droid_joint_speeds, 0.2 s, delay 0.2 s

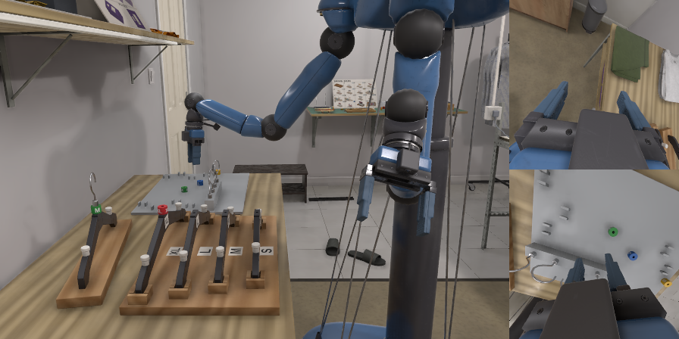R joints 32 31 82 4 -110 -43, 544 -484 149, 7 4 -100, 22 -98 -3, 41. L joints 52 0 140 0 -100 25, 335 539 258, 40 50 -77, 91 -31 27, 94. Torso joints 710. Base. Camera 731 1122 528, -25 -93 -25, -96 26 -2

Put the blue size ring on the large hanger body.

[0.29, 0.24, -0.70, -0.15, 0.39, -0.23, 0.57, 0.00, 0.00, 0.00, 0.00, 0.00, 0.00, 0.00, 0.000, 0.000, 0.000, 0.00]
